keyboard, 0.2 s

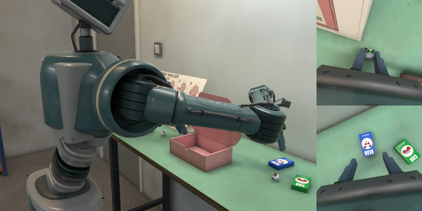R 419 403 984, 37 91 17, 42 -1 -91, 67. L 115 475 1327, 41 87 28, 63 -4 -78, 25. Base. Camera 504, 0 25 97, 100 1 0

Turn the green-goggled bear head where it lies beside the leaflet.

L> a3 f3 s3 i5 l6 x3
